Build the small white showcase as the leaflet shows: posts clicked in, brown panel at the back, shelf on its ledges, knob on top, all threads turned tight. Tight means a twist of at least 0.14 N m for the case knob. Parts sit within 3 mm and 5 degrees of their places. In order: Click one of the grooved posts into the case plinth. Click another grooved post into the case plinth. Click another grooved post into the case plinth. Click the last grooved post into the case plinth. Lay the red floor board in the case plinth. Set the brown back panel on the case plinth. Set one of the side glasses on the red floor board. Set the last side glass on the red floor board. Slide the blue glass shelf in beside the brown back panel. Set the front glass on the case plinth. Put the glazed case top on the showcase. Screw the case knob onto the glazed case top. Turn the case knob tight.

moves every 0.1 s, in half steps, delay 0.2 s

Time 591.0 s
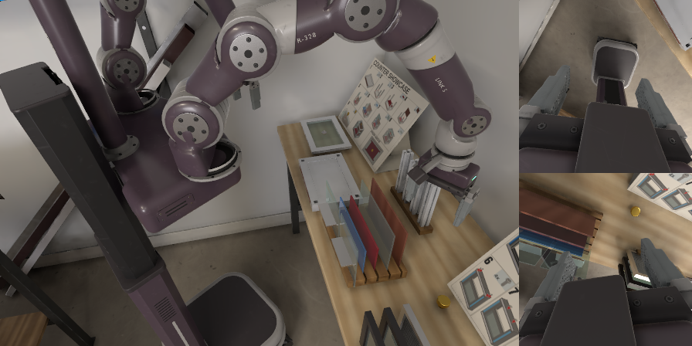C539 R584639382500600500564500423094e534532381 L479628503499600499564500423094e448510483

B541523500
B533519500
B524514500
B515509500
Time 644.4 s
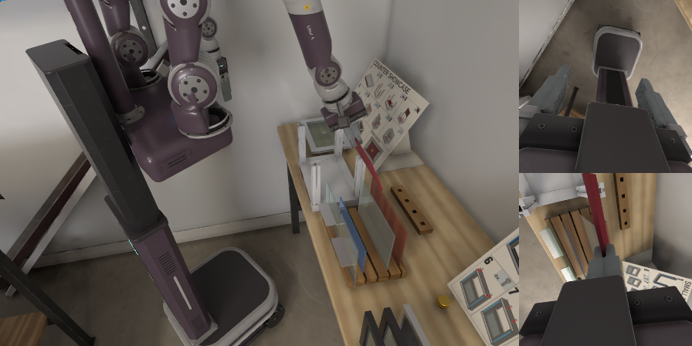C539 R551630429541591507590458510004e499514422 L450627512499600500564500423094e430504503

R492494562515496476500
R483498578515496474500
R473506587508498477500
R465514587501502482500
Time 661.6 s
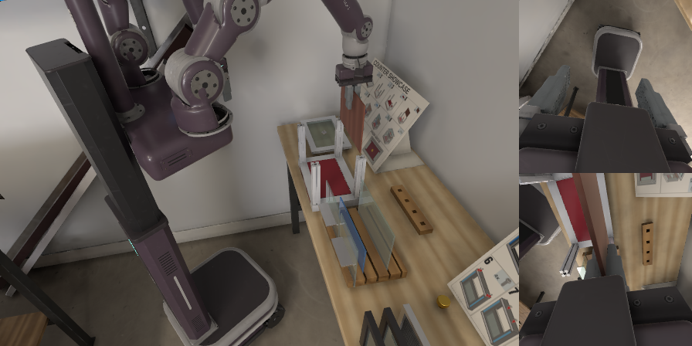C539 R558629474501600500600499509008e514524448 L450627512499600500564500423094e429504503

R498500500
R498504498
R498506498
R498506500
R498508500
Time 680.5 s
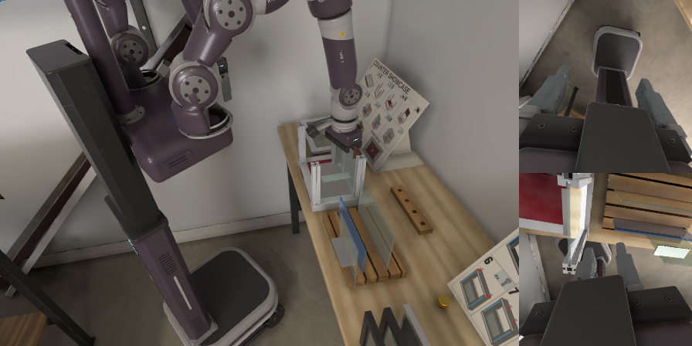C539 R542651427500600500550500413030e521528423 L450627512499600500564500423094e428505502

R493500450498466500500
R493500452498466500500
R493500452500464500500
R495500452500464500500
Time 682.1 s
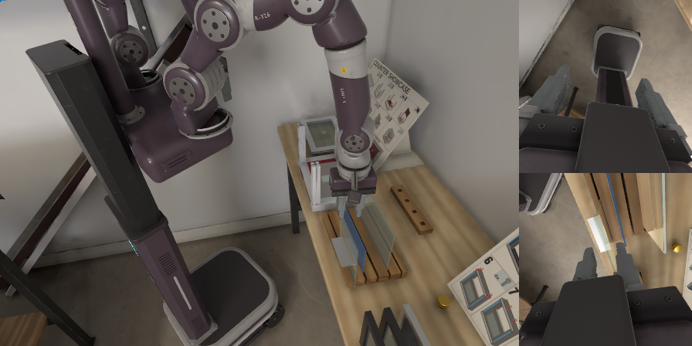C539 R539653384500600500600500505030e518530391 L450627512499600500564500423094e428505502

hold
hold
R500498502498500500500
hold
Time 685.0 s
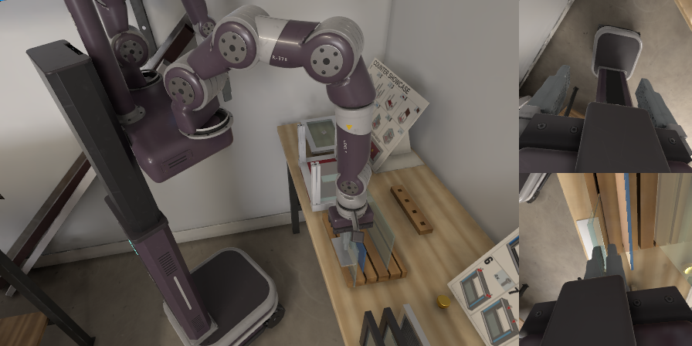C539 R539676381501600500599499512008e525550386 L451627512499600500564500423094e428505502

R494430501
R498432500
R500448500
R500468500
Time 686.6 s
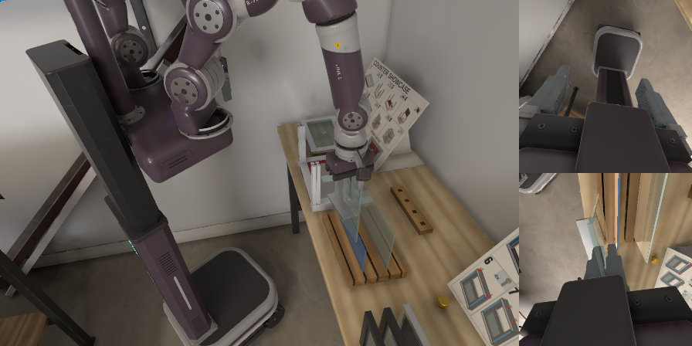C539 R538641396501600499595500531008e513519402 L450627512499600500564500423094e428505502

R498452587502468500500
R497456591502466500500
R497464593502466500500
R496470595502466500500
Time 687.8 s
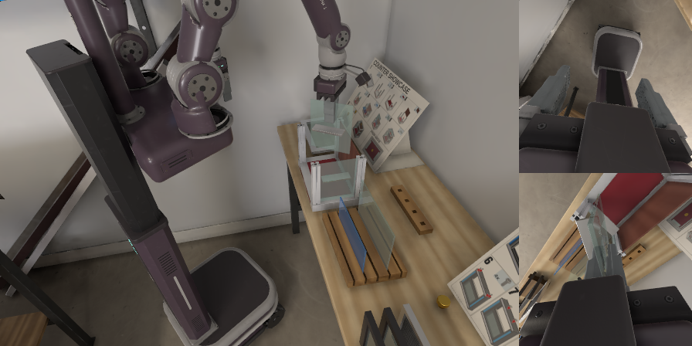C539 R538626457500600499545500589008e503511439 L450627512499600500564500423094e428505502

R497498593500464500500
R496498595502466500500
R498498595502466500500
R499498593502464500500
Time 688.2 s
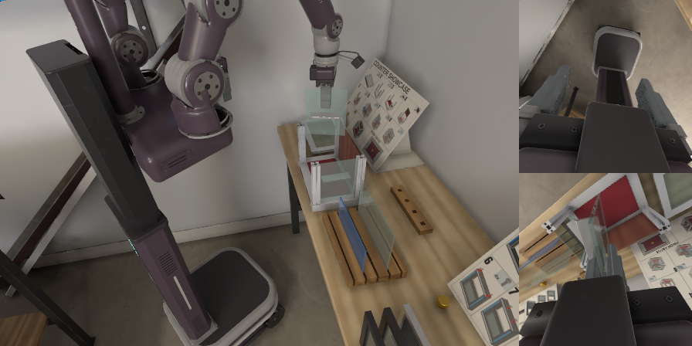C539 R538626478500600500520500598008e502516450 L450627512499600500564500423094e428505502

R497498589502466498500
R499502583502470498500
R498512553502480500500
R499518524502490500500
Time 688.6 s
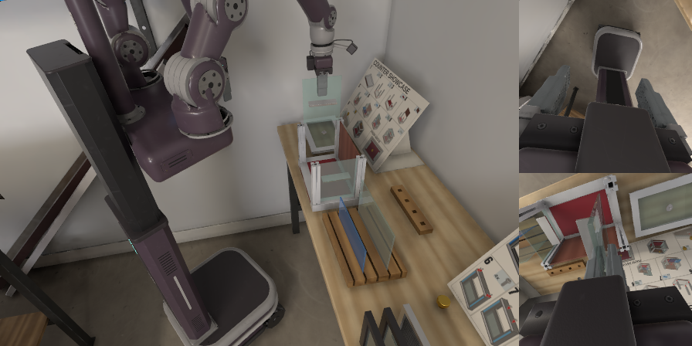C539 R538626498501600500495500600008e502523460 L450627512499600500564500423094e428505502

R499512506
hold
hold
hold
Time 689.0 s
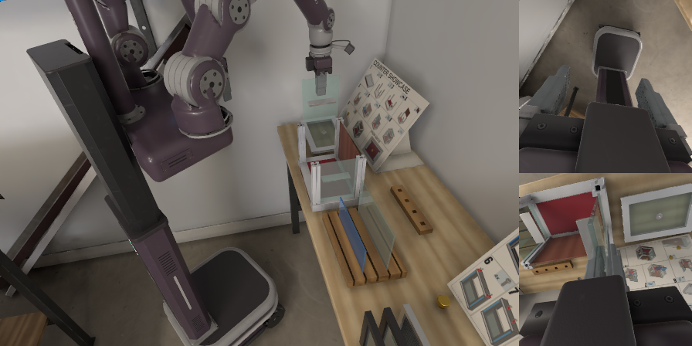C539 R538629501500600500491500600008e502526463 L450627512499600500564500423094e428505502

R498498500
R498500500
R498504498
R498506498
R498506498
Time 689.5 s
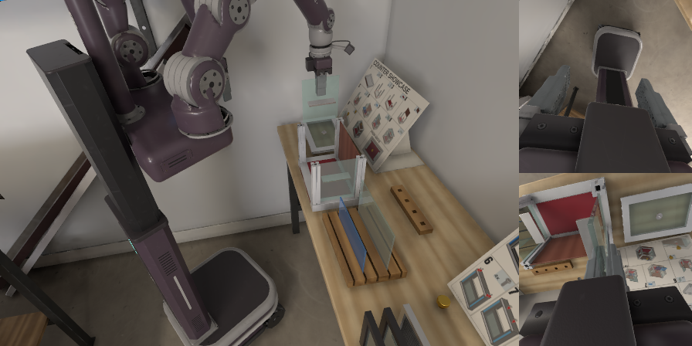C539 R538630501500600500491500600008e502526463 L450628512499600500564500423094e428505502

R498506498
R500508500
R500506500
R498502498
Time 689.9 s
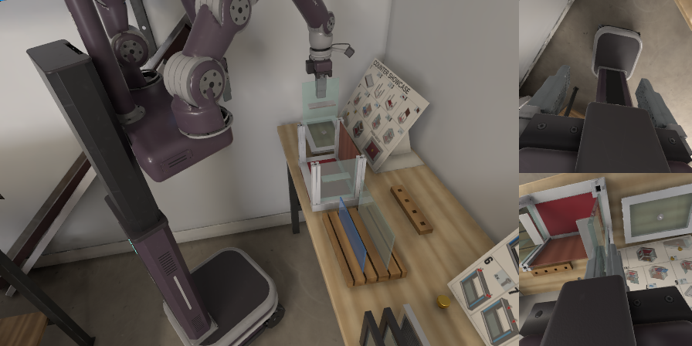C539 R538632501500600500491500600008e503528463 L450627512499600500564500423094e428505502

hold
hold
hold
R498510500
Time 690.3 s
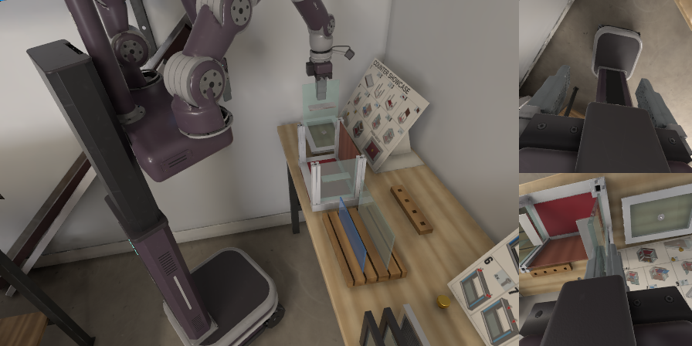C539 R538633501500600500491500600008e503528464 L450627512499600500564500423094e428505502

R498524500
R498542498
R498556498
R498564498
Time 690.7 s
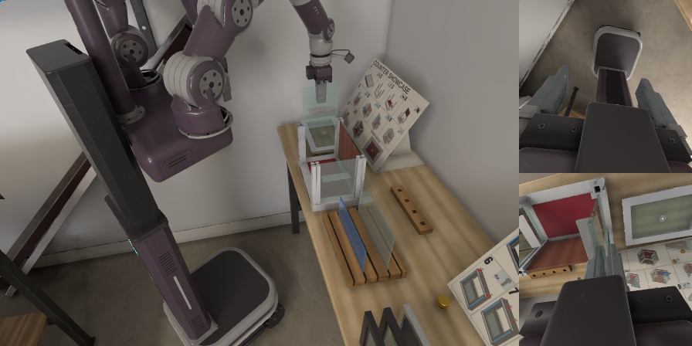C539 R538639501500600500491500600008e505532465 L450627512499600500564500423094e428505502

R498566500
R496566499
R496566497
R498564498
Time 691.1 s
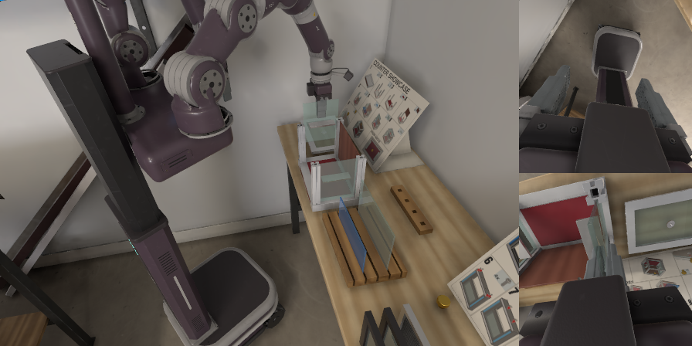C539 R538654501500600500491500600008e508543469 L450627512499600500564500423094e428505502

R498560498
R498548498
R498532498
R498518498
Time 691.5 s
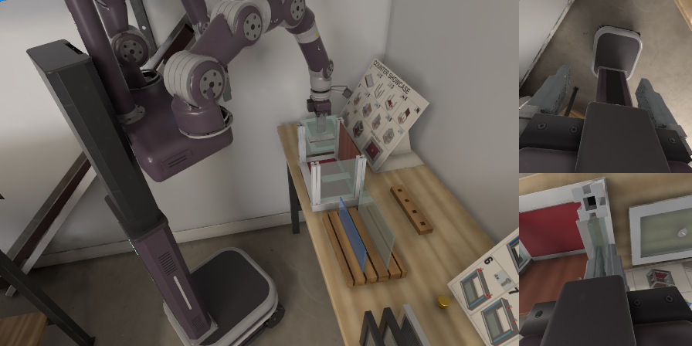C539 R538668501500600500491500600008e510554471 L450627512499600500564500423094e427505502

R498510500
R498504500
hold
R498498498
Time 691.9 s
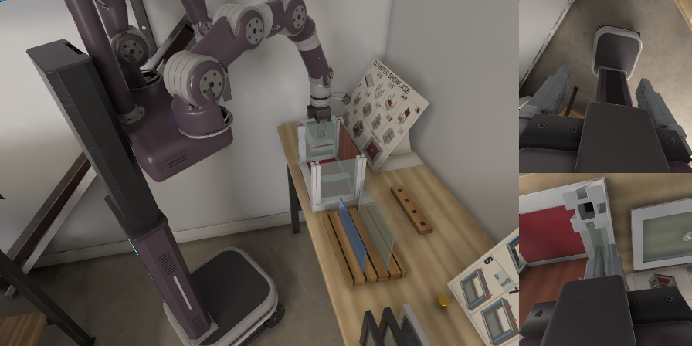C539 R538672501500600500491500600008e510558471 L450627512499600500564500423094e428505502

hold
hold
R498498498500500500512
hold
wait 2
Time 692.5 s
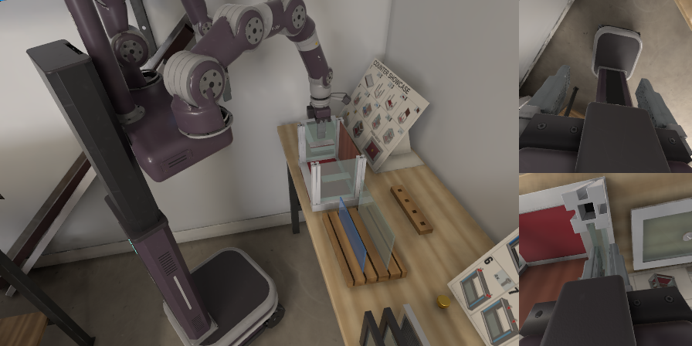C539 R538672501501600501491499600020e510557471 L450628512499600500564500423094e428505502

R498492500
R498478500
R498460500
R498442498
R498434498
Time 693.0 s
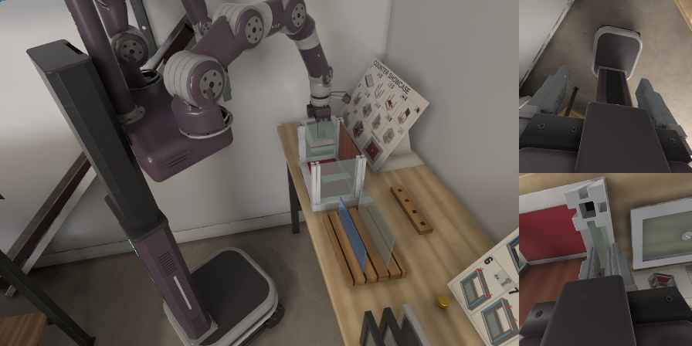C539 R538668501501600501491499600020e510553471 L450628512499600500564500423094e428505502

R498432498
R500442480500508500503
R503464452500522500500e508454477 Le498500500
R503482431498530502500
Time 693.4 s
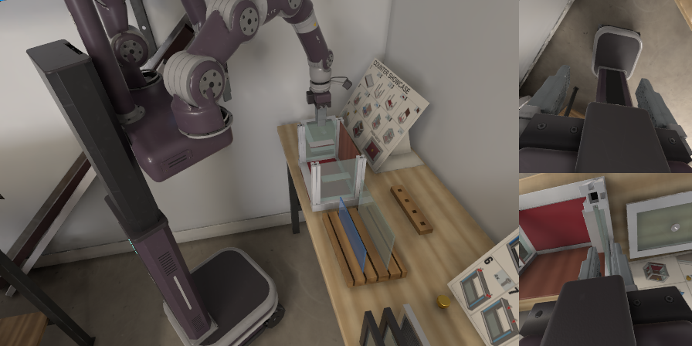C539 R538654500501600501491499600020e508541467 L450628512499600499564500423094e428505502

R505492421498534502500
R506498416500536500500
R504500415500536500500
R503498417498534500500
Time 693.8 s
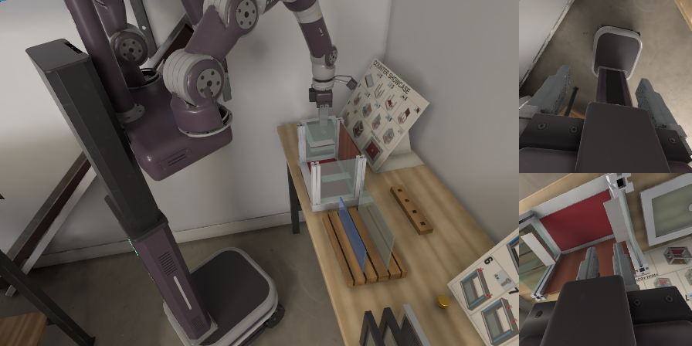C539 R539651485501600501515499599023e511534459 L450628512499600499564500423094e427505502

R505498420498534500500
R503500419498536500500
R503498417498536500500
R505498418498534500500
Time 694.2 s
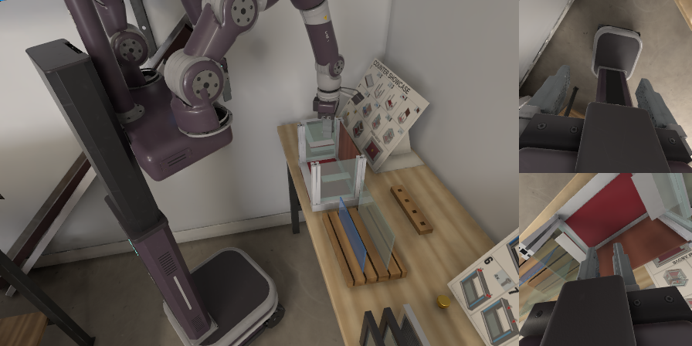C539 R541651467501600501541499591023e515530449 L450627512499600499564500423094e427505502

R505500418498534500500
R503500419500536500500
R503498419500536500500
R503500417498534502500
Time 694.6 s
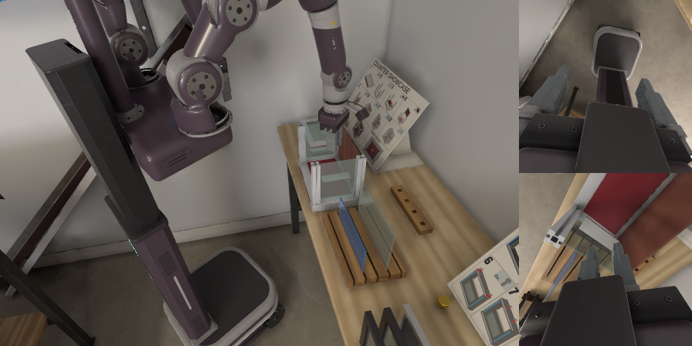C539 R542651449501600500564499577023e519528438 L450627512499600499564500423094e427505502

R505500418498534500500
R505506418498536500500
R505512418498536500500
R503518417498534500500
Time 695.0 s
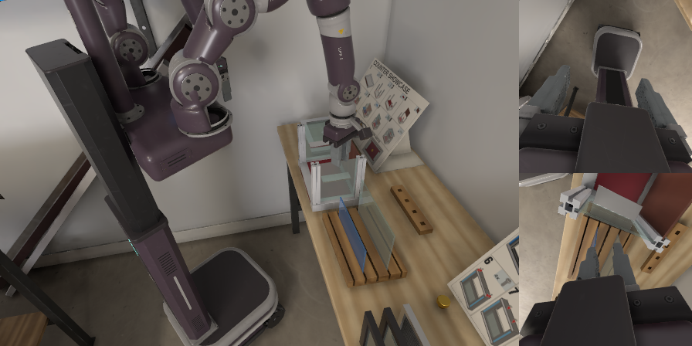C539 R543651431501600500582499557023e522528425 L450627512499600499564500423094e427505502

R503518417498534500500
R503518419498536500500
R503518419498536500500
R503514431498530500500
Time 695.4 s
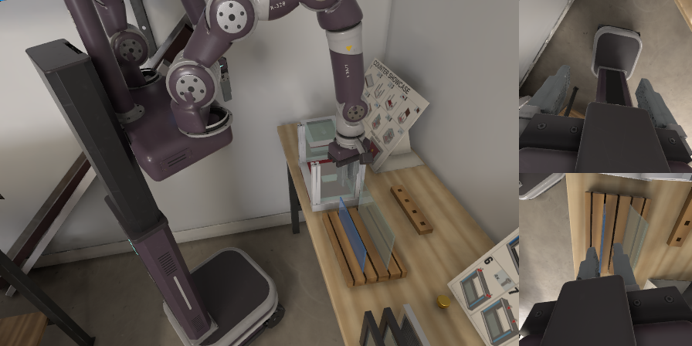C539 R544656412500600500595500533023e524532411 L450627512499600499564500423094e427505502

R503510452498520500500
R501504472498512500500
R500500488
hold
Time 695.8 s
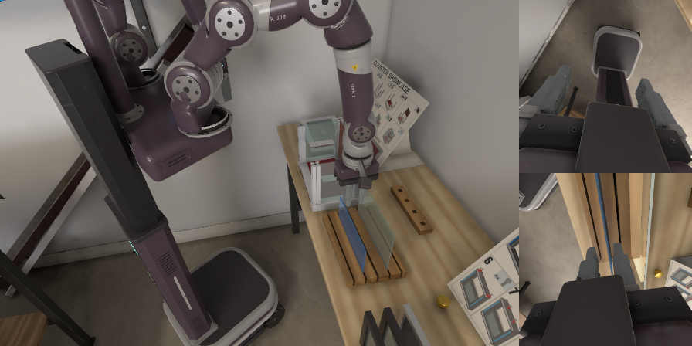C539 R545659399500600500599500513023e525535403 L450627512499600500564500423094e427505502

hold
hold
R496514501500500498494
R495532503
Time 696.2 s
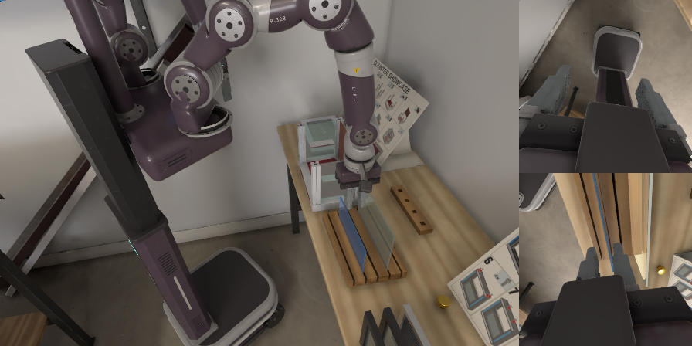C539 R546659398500600499599500512023e525535403 L450627512499600500564500423094e427505502

R497552504
R498566502
R498568500
R498562500
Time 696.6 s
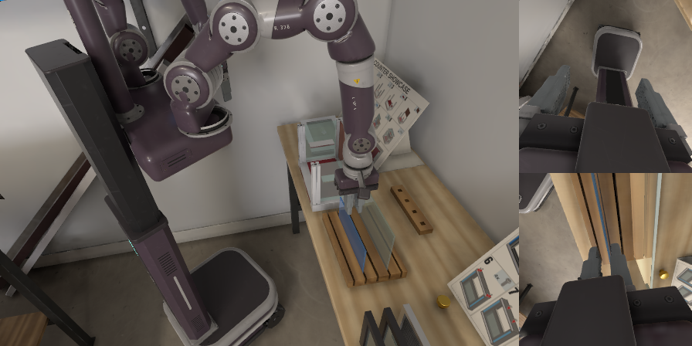C539 R545668399500600499599500512017e529545402 L450627512499600500564500423094e427505502

R498544502500500498500
R496524501
R496510499
hold
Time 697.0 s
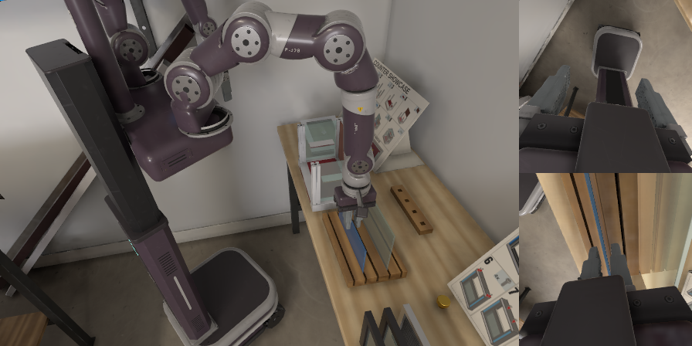C539 R545681399500600500599500512017e531555402 L451627512499600500564500423094e427505502

hold
R498498502500500500483
hold
hold
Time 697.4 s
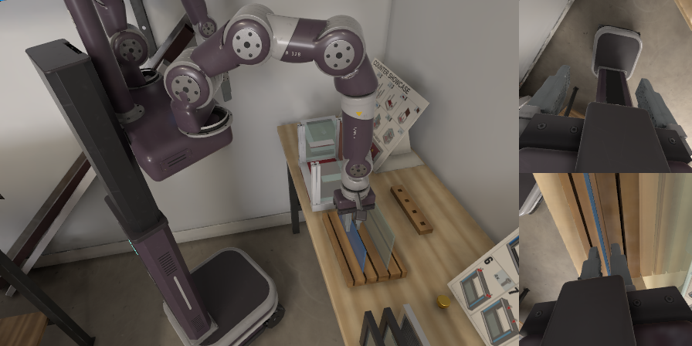C539 R545681399501600500599499512012e531556402 L450627512499600500564500423094e427505502

hold
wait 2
R498498500
hold
hold
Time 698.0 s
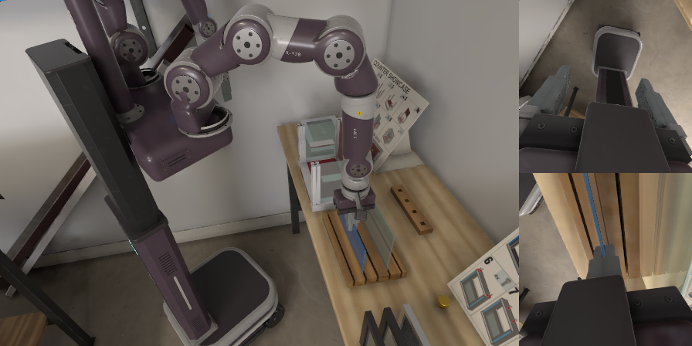C539 R545681399501600500599499512003e531556402 L450627512499600500564500423094e427505502

R498484500
R498466500
R498448500
R498430502
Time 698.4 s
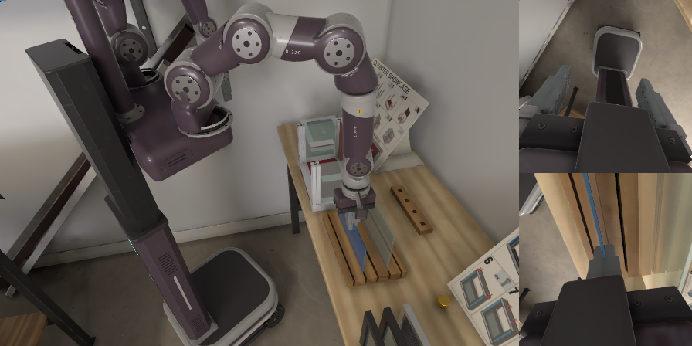C539 R545678399501600500599499512003e530553402 L451627512499600500564500423094e427505502

R498414502
R498402500
R498396500
R498394500
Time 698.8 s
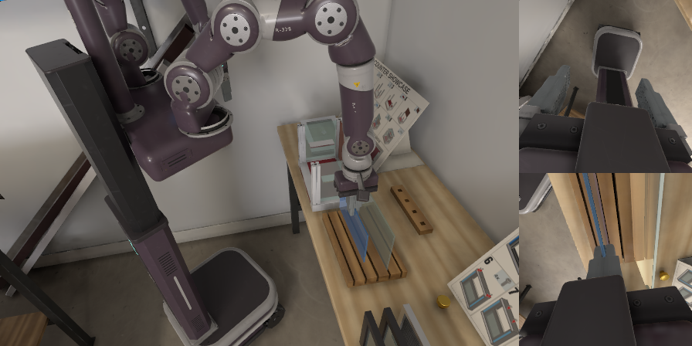C539 R545660399501600500599499512003e525536403 L450627512499600500564500423094e427505502

R498394502
R499398506500500498500
R501418527500500490500
R499446547499500482500
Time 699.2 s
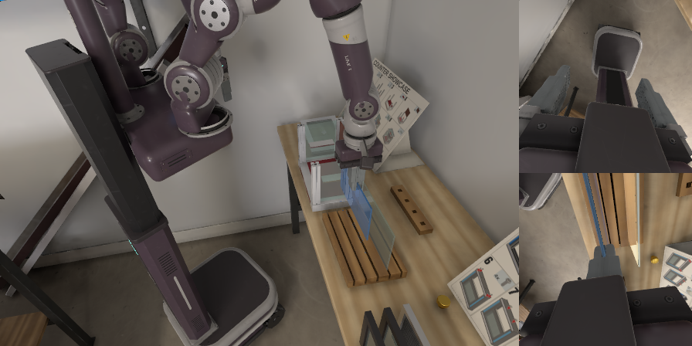C539 R545635400504600499599497512003e514517405 L450627512499600500564500423094e427505502

R500470553500500478500
R500488553502500478500
R501494549502500478500
R499494547502502478500
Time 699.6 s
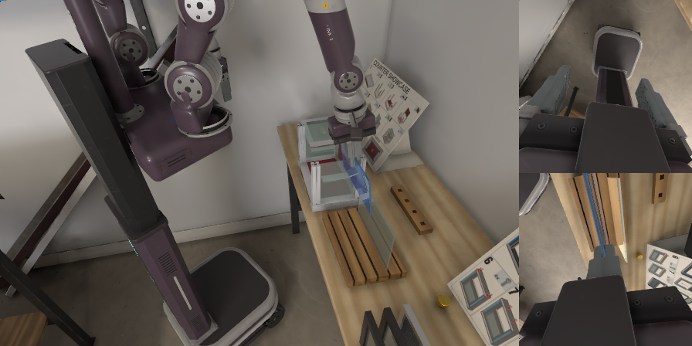C539 R546630410518598499598483512003e507510412 L450627512499600500564500423094e427505502

R499494551506500479500e471506525 Le502500500
R498496555508500477500e469510525 Le504500501
R499494561511500474500
R499492571514498470500
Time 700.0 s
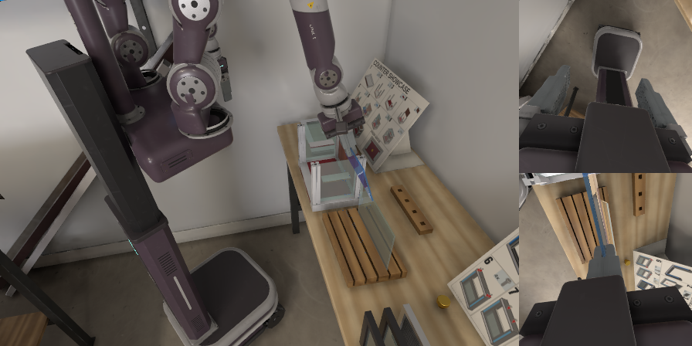C539 R546630420534594502593466510003e502511418 L450627512499600500564500423094e428505502

R497494579516494468500
R497494579518494471500
R491500582515496472500
R482510584507500475500
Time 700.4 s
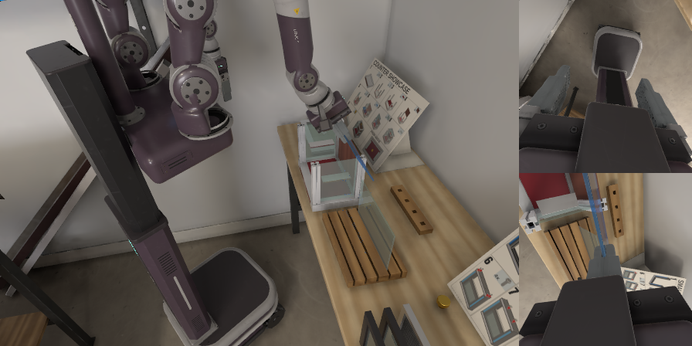C539 R546629437554583513583444507003e500514426 L450627512499600500564500423094e428505502

R475518587500502478500
R469524590495504481500
R467526587494504480500
R468524585494504480500
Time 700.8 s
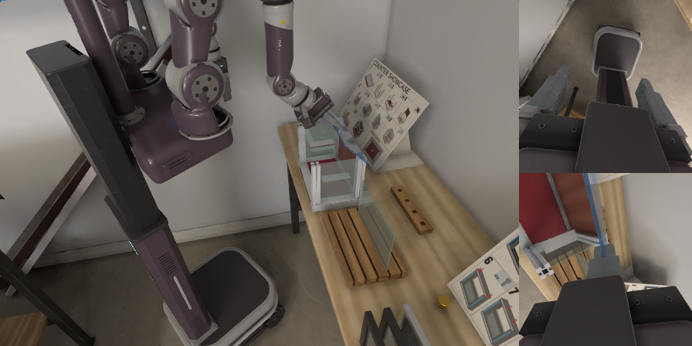C539 R541633456568572512572431505003e498523446 L450627512499600500564500423094e428505502

R471518568497504485500
R480512543498502491500
R490504522499500496500
hold
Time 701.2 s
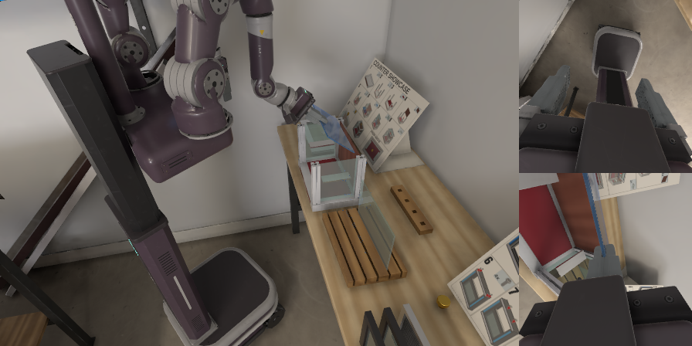C539 R536638471576565507564424506003e489532464 L450628513499600500564500423094e428505502

R498498498
hold
hold
R498498500500500498500
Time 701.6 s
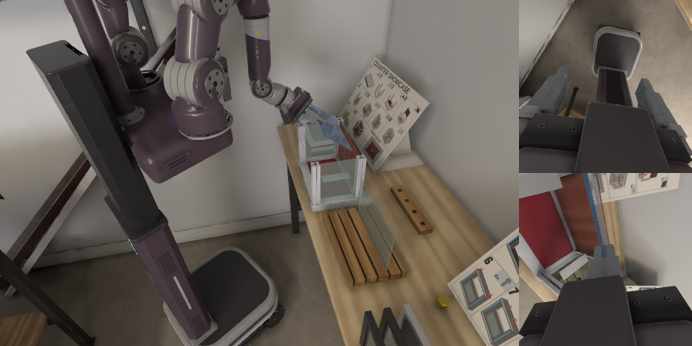C539 R535639472576564507564423506003e489533465 L450627512499600500564500423094e428505502

R498500500
R496510497501500492500
R496526497503500486500
R494544499502500478500
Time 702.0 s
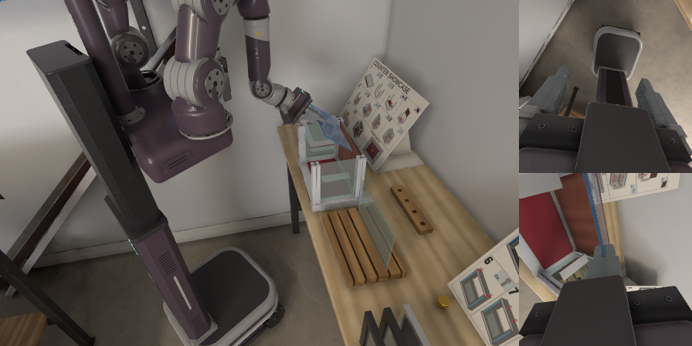C539 R535640472578562507562422505003e488535466 L450627512499600500564500423094e428505502

R490558498504500470500
R488564498504500468500
R488566498504500468500
R488560498504498468500
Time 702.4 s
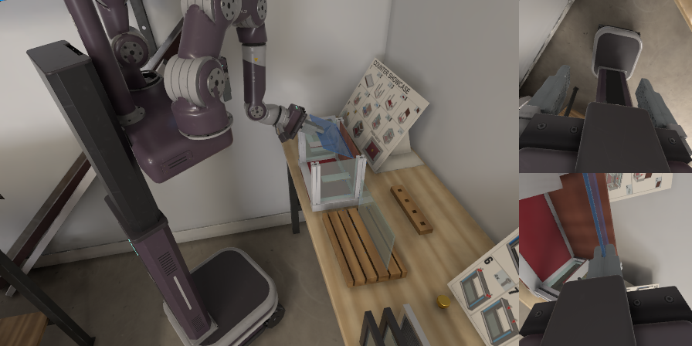C539 R534652472589545508545411503003e485558475 L450627513499600500564500423094e428505502

R491554496504498470500
R493550497504500470500
R493548497502500468500
R493542497501498472500
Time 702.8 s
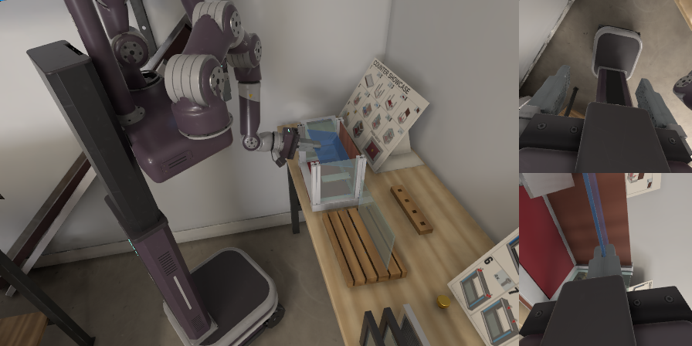C539 R533665472597522509522403500003e479585477 L450627512499600500564500423094e428505502

R494534499502498476500
R498528498504498480500
R499522496503498486500
R499514496500500492500
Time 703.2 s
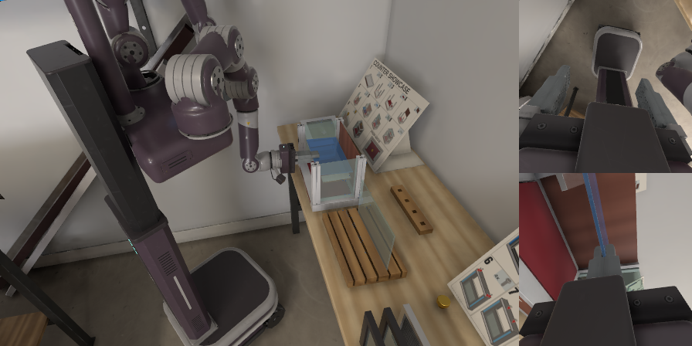C539 R532673472600503509503400499003e476604473 L450627512499600500564500423094e428505502

R500508500
R500502500
hold
R498498498
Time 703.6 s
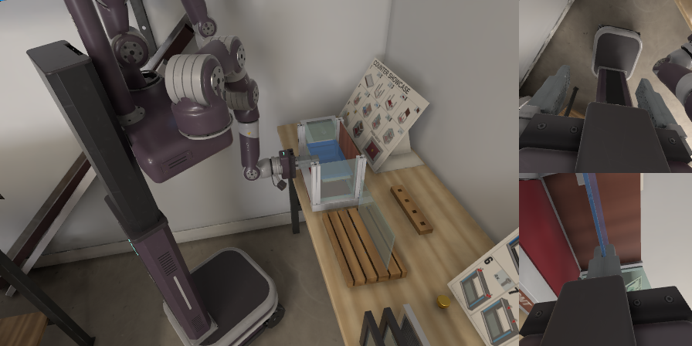C539 R532676472600500509500400499003e475608471 L450627512499600500564500423094e428505502

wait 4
R500498498
hold
hold
R498498498502500498511
hold
R498498498500500500500
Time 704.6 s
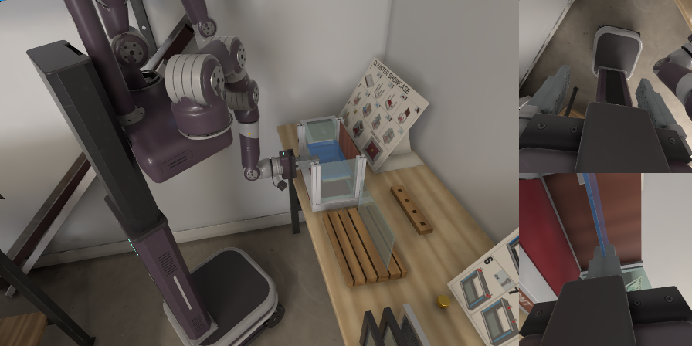C539 R532676472600499509499400499012e475609471 L450628513499600500564500423094e428505502

R490498498
R478498496
R466498496
R456498494
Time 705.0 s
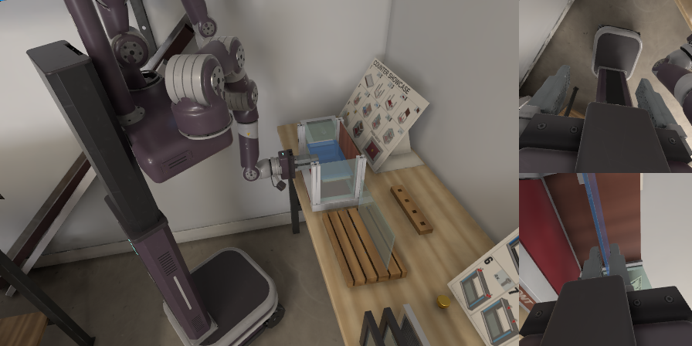C539 R529676471600499509500400499014e473608471 L450628512499600500564500423094e428505502

R465490493499500508500
R487478493498500522500
R506468491498500530500
R514464488498502534500
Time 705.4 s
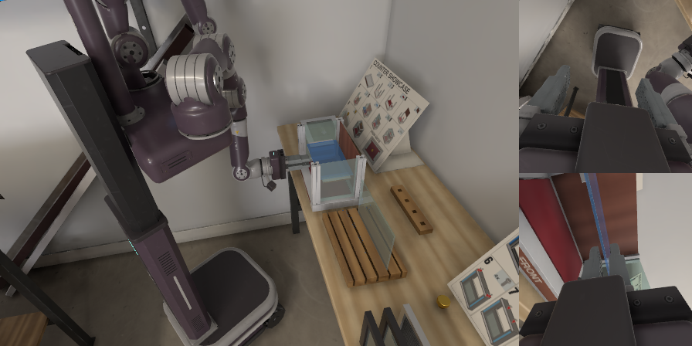C539 R523674470599507510507400500014e467602475 L450627512499600499564500423094e428505502

R515462487498502534500
R515462485498500534500
R521458477498500534500
R529454465498500532500
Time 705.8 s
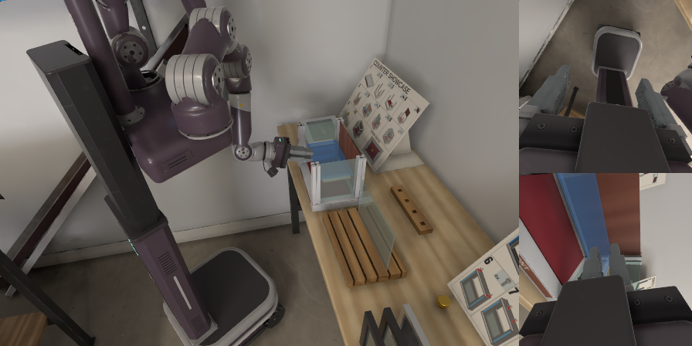C539 R527666468594534510534406502014e476580477 L450628513499600499564500423094e428505502

R538452452498498530500
R544450441500496531500
R546448438502496531500
R546446438502496531500
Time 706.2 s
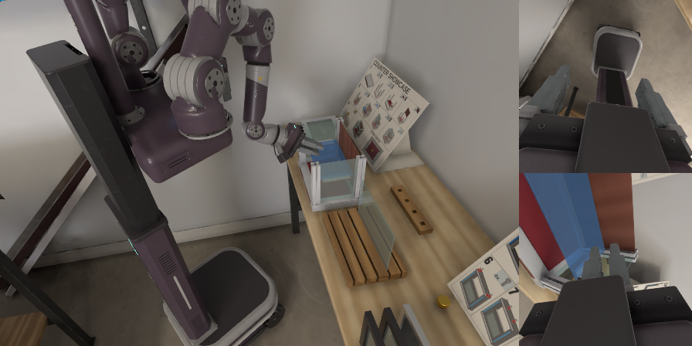C539 R535655458582556511556417504014e497556465 L450628513499600499564500423094e428505502

R544446437502494531500
R544448439503494529516
R540460436498498530500
R535482433490502531500
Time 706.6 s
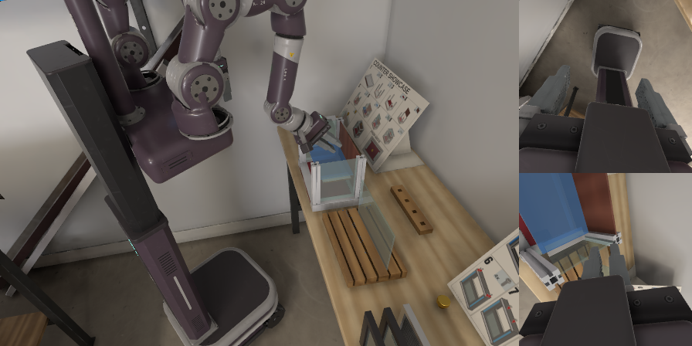C539 R545644444566573516574433505016e510533437 L450627512499600499564500423094e428505502

R531500433486504530500
R527514434486504530500
R523522433486504532500
R522524435486502532500
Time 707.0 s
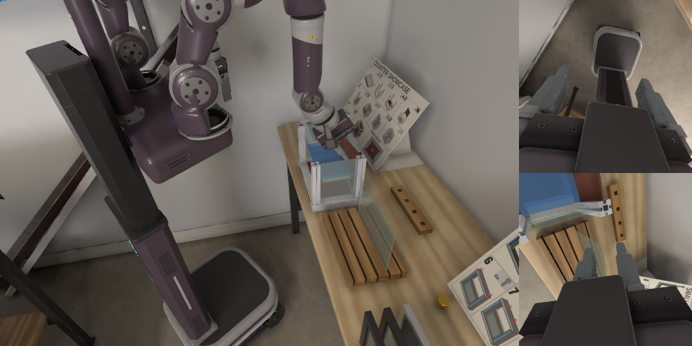C539 R552643429547588508587452509030e513524422 L450627512499600499564500423094e428505502

R522522439490500533500
R519520443492500531500e543516467 Le498500500
R519520441494502529500
R522522437498500530500
